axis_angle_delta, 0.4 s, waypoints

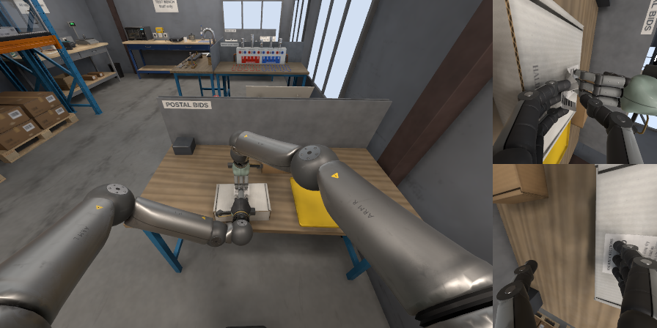R 757 7 125, 42 0 -91, -91 0 -42, 120, tips 0 -70 145, 23 66 147, 0 67 147, -23 69 146. L 619 8 121, 91 0 -42, 42 -1 91, 27, tips 0 17 145, 23 -15 146, 0 -28 146, -23 -15 146. Base. Camera 138 -1 745, 75 -2 -66, -3 -100 0

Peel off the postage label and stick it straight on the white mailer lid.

right position: -1.7 0.1 -1.1; rotation: -0.13 0.99 -0.01 3.6; gripper: 12.5; thumb: 0.0 0.0 0.0; index: 0.0 0.5 -0.1; middle: 0.0 0.6 -0.1; ring: 0.0 0.4 -0.1
left position: 0.3 0.0 -0.1; rotation: 0.26 -0.89 0.38 0.1; gripper: 3.2; thumb: 0.0 0.0 0.0; index: 0.0 0.0 0.0; middle: 0.0 -0.4 0.0; ring: 0.0 0.1 0.0
base: 0.0 0.0 0.0
